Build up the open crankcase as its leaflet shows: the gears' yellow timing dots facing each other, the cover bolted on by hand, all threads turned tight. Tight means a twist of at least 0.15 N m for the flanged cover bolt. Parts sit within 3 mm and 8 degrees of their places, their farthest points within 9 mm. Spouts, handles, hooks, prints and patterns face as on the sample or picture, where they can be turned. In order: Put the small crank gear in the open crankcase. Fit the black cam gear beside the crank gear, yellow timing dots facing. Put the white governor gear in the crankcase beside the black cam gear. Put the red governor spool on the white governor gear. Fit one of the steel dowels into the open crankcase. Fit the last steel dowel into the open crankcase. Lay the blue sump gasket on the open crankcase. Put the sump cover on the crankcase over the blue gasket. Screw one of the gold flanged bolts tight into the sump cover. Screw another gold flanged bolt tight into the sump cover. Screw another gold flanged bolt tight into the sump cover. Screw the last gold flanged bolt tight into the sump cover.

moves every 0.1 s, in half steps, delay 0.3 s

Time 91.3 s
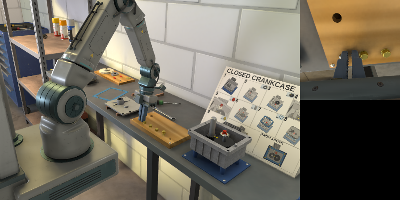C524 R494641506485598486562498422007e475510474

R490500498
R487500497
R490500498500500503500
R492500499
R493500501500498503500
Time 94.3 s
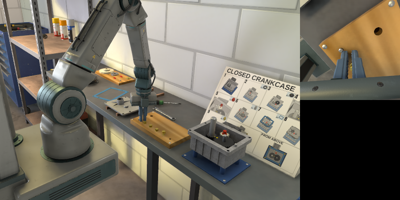C524 R496642508498600498598502521007e480508466

R498500504500490500500
R497500505500482500500
R494500502
R491500502503498500500
R490500500501504502500
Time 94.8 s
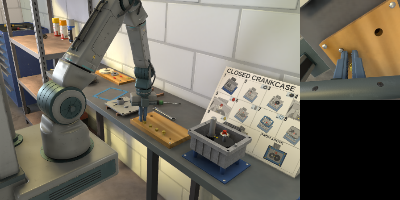C524 R496642508499600498597502526007e481508466

R491500502501506502500
R494500502500514500500
R493500501502518499500
R495500504503502500500
R498500504501478502500
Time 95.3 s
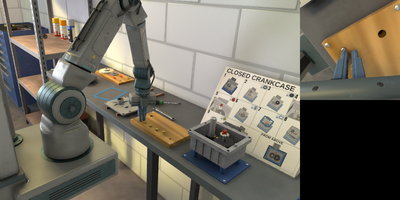C524 R495642507499600498597502526007e480507466

R499500506501464502500
R498500507501462502500
R498500507501462502500
R498500507501462502500
R498500507501462502500
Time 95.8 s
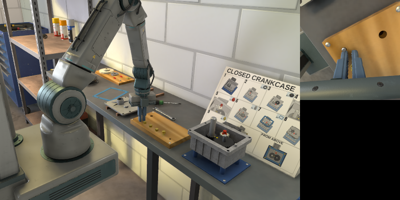C524 R495642508499600499593501536007e481507465

R498500507501462502500
R498500507501462502500
R498500507503464503500
R497500505501470502500
R495500504503476500500
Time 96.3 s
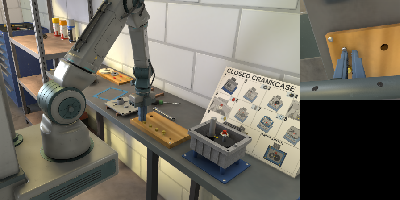C524 R495642509499600498576502565007e484509463

R494500502501480502500
R493500501501480502500
R494500502501472502500
R494500502501466502500
R495500504501462502500
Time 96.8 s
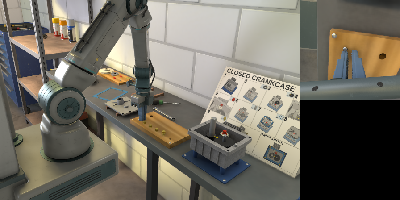C524 R496642509499600499558502581007e487509462

R495500504501462502500
R495500504501460502500
R495500504501460502500
R495500504501460502500
R495500504500460503500
